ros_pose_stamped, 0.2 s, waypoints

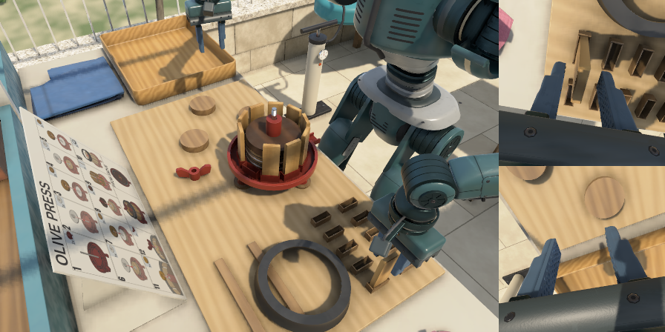R 390 -331 221, 0 0 -100, 98 -18 0, 47. L 389 363 111, 0 1 -100, -2 -100 -1, 34. Base. Camera 768 524 694, -35 -61 -71, -86 51 -1
right_pose: {position: {x: 0.3904, y: -0.3308, z: 0.2215}, orientation: {x: -0.767, y: -0.642, z: -0.002, w: 0.000}}
right_gripper: {position: 0.0471}
left_pose: {position: {x: 0.3889, y: 0.3630, z: 0.1114}, orientation: {x: -1.000, y: 0.010, z: 0.001, w: 0.004}}
left_gripper: {position: 0.0337}
base: {forward: 0.0000, left: 0.0000, turn_left: 0.000}

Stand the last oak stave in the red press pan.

right_pose: {position: {x: 0.3903, y: -0.3310, z: 0.2214}, orientation: {x: -0.765, y: -0.644, z: -0.002, w: 0.001}}
left_pose: {position: {x: 0.3893, y: 0.3631, z: 0.1123}, orientation: {x: -1.000, y: 0.010, z: 0.005, w: 0.003}}
left_gripper: {position: 0.0000}
base: {forward: -0.0005, left: -0.0002, turn_left: 0.000}
